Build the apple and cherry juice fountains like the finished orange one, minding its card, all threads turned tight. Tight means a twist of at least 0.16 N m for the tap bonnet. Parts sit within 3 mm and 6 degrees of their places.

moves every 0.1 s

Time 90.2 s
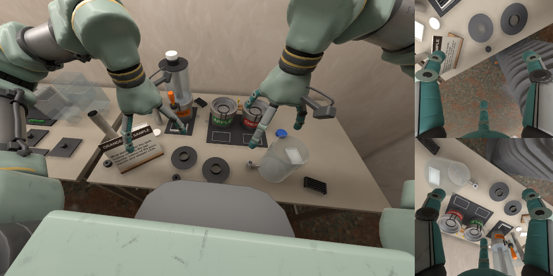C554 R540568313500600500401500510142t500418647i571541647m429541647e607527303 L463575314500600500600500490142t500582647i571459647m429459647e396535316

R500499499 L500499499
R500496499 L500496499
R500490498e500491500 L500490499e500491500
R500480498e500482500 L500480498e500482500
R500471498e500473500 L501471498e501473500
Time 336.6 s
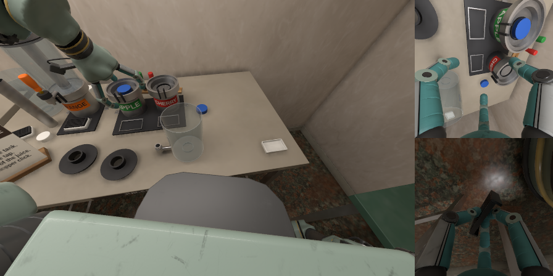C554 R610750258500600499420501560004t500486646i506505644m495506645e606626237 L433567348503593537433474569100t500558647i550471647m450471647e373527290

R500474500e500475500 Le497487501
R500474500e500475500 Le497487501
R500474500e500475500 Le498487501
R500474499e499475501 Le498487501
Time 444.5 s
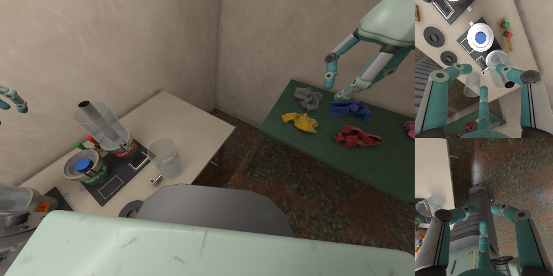C554 R573543316500600500550500413032t500476647i521512646m479512646e625511277 L365564319501600508426495567051t500534647i529484646m471483647e358533251

L488516483500494500500
L483524484501492500500
L479532486501490500500
L476539494502488500500
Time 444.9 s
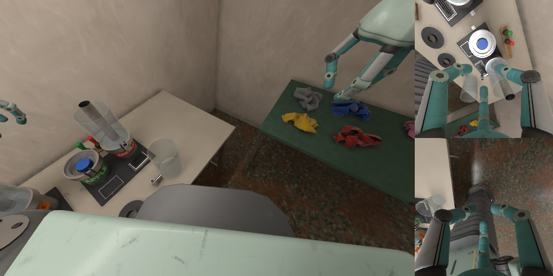C554 R573543316500600500550500413032t500476647i521512646m479512646e625511278 L359572315500600509420495559051t500534647i529484646m471483647e357536243

L474544509502486500500
L474546526502484500500
L477545541502483500500
L481541550502483501500
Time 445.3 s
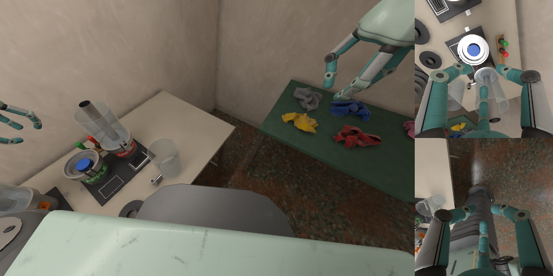C554 R573543316500600500550500413032t500476647i521512646m479512646e625511278 L350588324499599512410494543051t500534647i529484646m471483647e357540246

L484538554503484501500
L487537554503485501500
L488540552503486501500
L489544549502486501500
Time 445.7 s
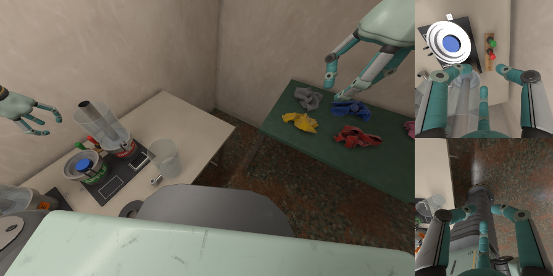C554 R573543315500600500550500413032t500476647i521512646m479512646e625511277 L345602342497599514404493526051t500534647i529484646m471483647e359551263

L489549544502487501500
L491553538502488501500
L493558530502489502500
L496557522502491502500
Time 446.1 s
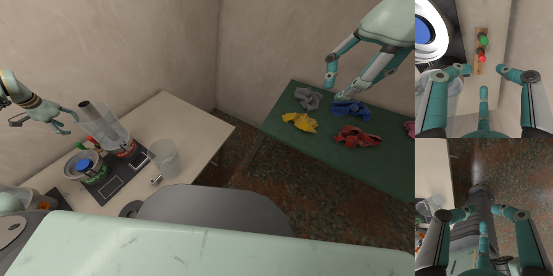C554 R573543315500600500550500413032t500476647i521512646m479512646e625511277 L342621356494599515401492512051t500534647i529484646m471483647e365562278

L498551512502493501500
L499537505
L500520501501498501500
hold
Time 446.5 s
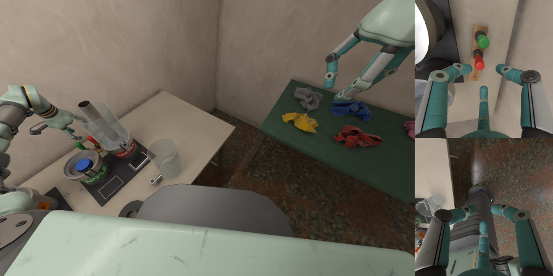C554 R573543315500600500550500413032t500476647i521512646m479512646e625511277 L341633358492599515401491507051t500534647i529484646m471483647e368569282

L501500499
hold
hold
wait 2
L505508502500499499500t500497499i498501500m503502499
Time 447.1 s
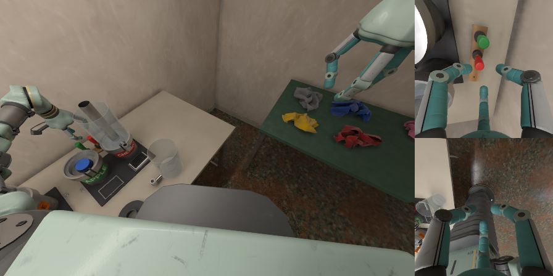C554 R573543315500600500550500413032t500476647i521512646m479512646e625511277 L341634358492598515401491507051t500534647i529484646m471483647e368569282

L508518506t500490497i489506497m512507496
L509530506t500495499i495502499m505503499
L505534503t500489497i487507495m513507495
L503532500t500504502i505497502m495497502
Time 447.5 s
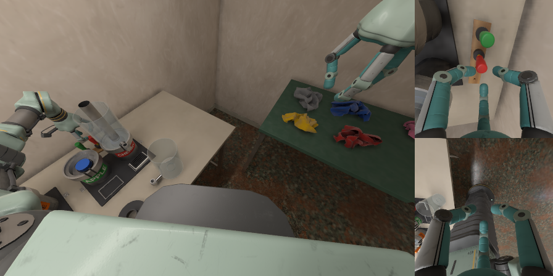C554 R573543315500600500550500413032t500476647i521512646m479512646e625511277 L343642360493599515401492507033t500525645i521488644m480488644e371574286

L502525499
L501514499t500507502
L501506498
hold
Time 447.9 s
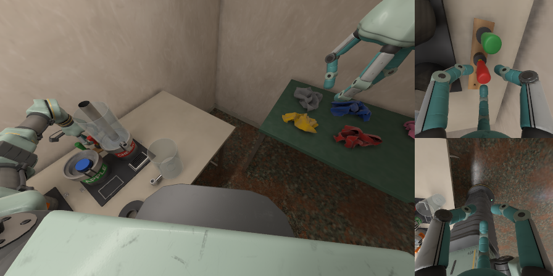C554 R573543315500600500550500413032t500476647i521512646m479512646e625511277 L343649361493599515401492507045t500531647i526485647m474485646e374577287

hold
hold
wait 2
Lt500495500i496503500m504502500
hold
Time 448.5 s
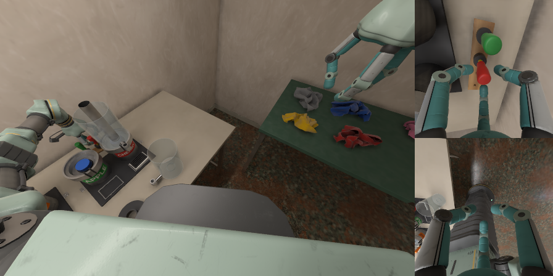C554 R573543315500600500550500413032t500476647i521512646m479512646e625511277 L343650360493599515401492507044t500530647i526485647m474485647e374577287

Lt500495500i495503500m504503500
Lt500495500i495502500m504503500
Lt500495500i495502500m504503500
Lt500495500i495503500m504502500
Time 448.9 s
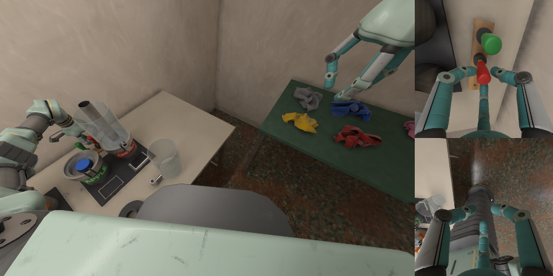C554 R573543315500600500550500413032t500476647i521512646m479512646e625511277 L343649360493599515401492507029t500522647i519488647m480489647e374577287

Lt500495500i495503500m504502500
Lt500495500i495503500m504502500
Lt500499500i499501500m504502500
Lm505503500
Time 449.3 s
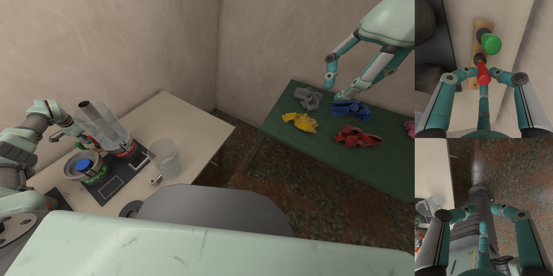C554 R573543315500600500550500413032t500476647i521512646m479512646e625511277 L343649360493599515401492507023t500519647i517490648m483490647e373577287

Lt500491496i489507494m509505495
Lt500483492i479512488m517510489
Lt500483492i479512488m517510489
hold
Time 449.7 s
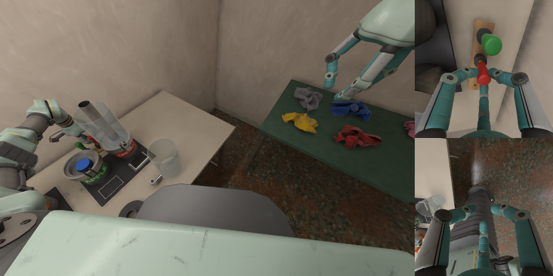C554 R573543315500600500550500413032t500476647i521512646m479512646e625511277 L343650360493599515401492507020t500517646i516490647m485492646e374577287

L502493499
L502483499
L501468499i480513488
L502453499
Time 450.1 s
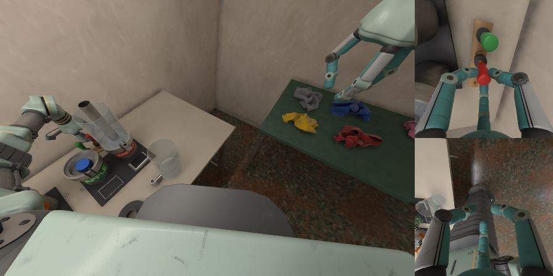C554 R573543315500600500550500413032t500476647i521512646m479512646e625511277 L343644361493599515401491507020t500517646i516490647m485492646e372575286

L504441500t500484492i479514487m518510489
L506434502t500481490i477515485m521511487
L509430504t500479489i475516483m523512485
L512429508i474517482m524513484
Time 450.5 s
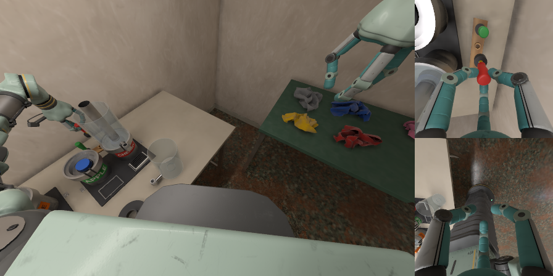C554 R573543315500600500550500413032t500476647i521512646m479512646e625511277 L345622362492599516401491506019t500517646i516490647m485492646e369566284

L518431512
L522433516
L529438521500501500500
Re498500502 L534443525e518470531
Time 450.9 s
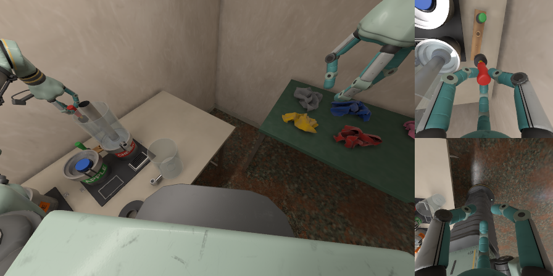C554 R573543315500600500550500413032t500476647i521512646m479512646e625511277 L352600368493599516401492507019t500517646i516490647m485492646e370557290

Re498500502 L540448528e522467533
L544451529e525464533
L548452525
L551452517
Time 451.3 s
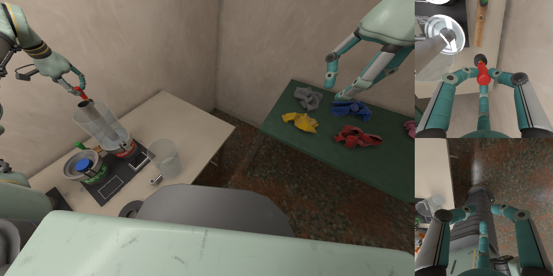C554 R573543315500600500550500413032t500476647i521512646m479512646e625511277 L367584378493599515401491507019t500517646i516490647m485492646e377545299

L553452505t500481490i477516484m521511487e515472514
L553452493t500485492i481514488m517509490e508471504
L550453481t500483491i479515486m519510488e501471494
L548455471t500481490i476516484m522512486e497473489
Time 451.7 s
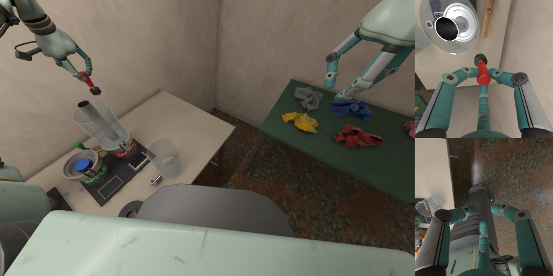C554 R572543315500600500550500413032t500476647i521512646m479512646e625511277 L384568376492598516401491507019t500517646i516490647m485491646e379535301

L545457463t500479488i474518481m524513484e495475487
L544459459e495473485
L541462460e497473486
L537466464e500475489
